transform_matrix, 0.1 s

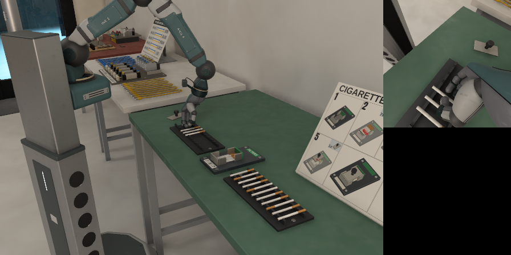R 301 -334 28, -46 -33 -82, 26 84 -48, 4, tips 18 33 107, 18 61 108, 7 43 74. Base. Camera -686 -1253 590, 68 62 -38, 66 -75 -6
matrix: -0.847 0.262 -0.463 0.301 0.437 0.839 -0.325 -0.334 0.304 -0.478 -0.824 0.028; gripper: 0.004; thumb: 0.018 0.033 0.107; index: 0.018 0.061 0.108; middle: 0.007 0.043 0.074
base: 0.000 0.000 0.000

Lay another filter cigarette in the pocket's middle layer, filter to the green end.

matrix: -0.847 0.261 -0.464 0.301 0.437 0.839 -0.326 -0.334 0.304 -0.478 -0.824 0.019; thumb: 0.017 0.033 0.107; index: 0.018 0.060 0.108; middle: 0.007 0.043 0.073
